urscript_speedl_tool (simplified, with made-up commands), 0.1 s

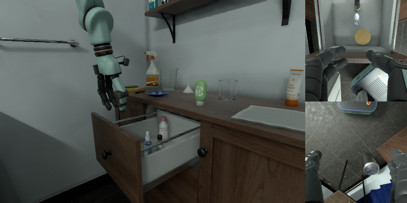R 63 -95 -54, 0 100 0, 13 0 99, 152, tips 0 -92 177, 15 90 178, -15 90 178. L -136 142 588, 12 99 11, 66 1 -75, 44, tips 0 34 177, 15 -33 179, -15 -32 178. Camera 403, -1 22 98, 100 3 0

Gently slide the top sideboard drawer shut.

right: speedl(in_tool([0.000, 0.000, 0.000, 0.00, 0.00, 0.00]), a=5)
right: rq_move(0)
right: set_thumb([0.000, 0.000, 0.000])
right: set_index([0.000, 0.000, 0.000])
right: set_middle([0.000, 0.000, 0.000])
left: speedl(in_tool([-0.220, -0.014, 0.006, 0.00, -0.11, 0.11]), a=5)
left: rq_move(181)
left: set_thumb([0.000, 0.000, 0.000])
left: set_index([0.000, 0.000, 0.000])
left: set_middle([0.000, 0.000, 0.000])
